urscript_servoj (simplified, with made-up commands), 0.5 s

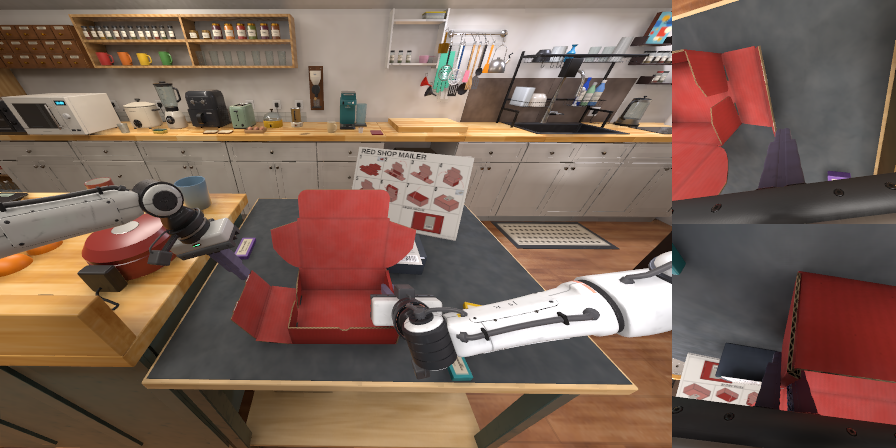R joints 85 36 -117 120 13 -77 109, 542 -136 50, 82 -1 -58, 1 100 0, 9. L joints 96 51 -103 89 103 -63 35, 558 234 93, 19 -30 -93, 0 95 -30, 0. Torso joints 394. Base. Head 0 34. Camera 157 0 519, 83 0 -56, 0 -100 0
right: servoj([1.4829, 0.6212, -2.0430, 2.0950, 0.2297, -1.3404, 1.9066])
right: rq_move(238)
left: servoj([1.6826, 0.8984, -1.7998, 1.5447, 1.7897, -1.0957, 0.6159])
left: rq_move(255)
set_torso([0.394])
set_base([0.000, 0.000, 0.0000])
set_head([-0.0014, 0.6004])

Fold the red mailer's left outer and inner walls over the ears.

right: servoj([1.4884, 0.6244, -2.0420, 2.0933, 0.2502, -1.3260, 1.8956])
right: rq_move(255)
left: servoj([1.6823, 1.0039, -1.7647, 1.8132, 1.6442, -0.8089, 0.8874])
left: rq_move(175)
set_torso([0.392])
set_base([0.000, 0.000, -0.0001])
